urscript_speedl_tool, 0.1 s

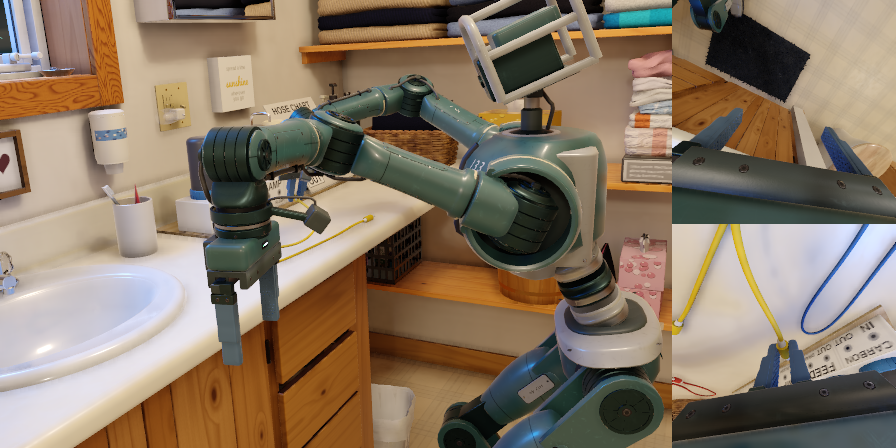R -117 348 1555, -20 86 47, -92 1 -40, 14. L -115 320 713, 0 100 0, -25 0 -97, 110. Base. Camera 442, -1 26 96, 100 5 0

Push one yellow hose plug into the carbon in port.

speedl(in_tool([0.004, 0.151, 0.026, -0.35, -0.01, -0.57]), a=5) # right
rq_move(255) # right
speedl(in_tool([0.000, 0.000, 0.000, 0.00, 0.00, 0.00]), a=5) # left
rq_move(0) # left
set_base([0.000, 0.000, 0.00])
